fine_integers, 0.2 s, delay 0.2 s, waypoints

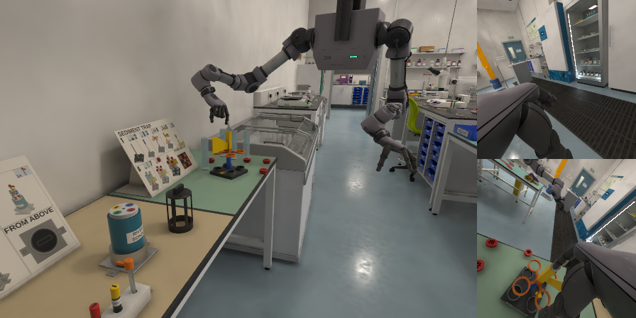R 438 -464 1060, 0 0 -100, 4 100 0, 48, tips 15 1 124, 24 85 126, 5 44 74, -11 40 66, -27 38 59. L 325 315 931, 44 12 -89, -16 -96 -21, 96, tips 15 12 123, 26 -105 124, 5 -106 125, -16 -106 122, -40 -102 103. Base. Camera 1521 395 1284, -79 -54 -29, -57 82 0
43803,-46368,106005,636,31404,-46,4824,1491,102,12395,2392,8478,12600,500,4374,7410,-1132,4012,6561,-2710,3783,5918,32481,31465,93073,-28796,3096,-6509,9600,1501,1199,12308,2592,-10543,12443,500,-10620,12530,-1612,-10640,12166,-3973,-10204,10318,0,0,0

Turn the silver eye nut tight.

43755,-43653,105863,639,31416,20,5153,1521,177,12424,2488,9186,12560,500,4327,7284,-1163,4030,6443,-2714,3779,5909,32517,31546,93112,-28754,3082,-6613,9600,1500,1195,12310,2592,-10540,12445,500,-10616,12531,-1612,-10642,12165,-3972,-10202,10318,-20,-11,7
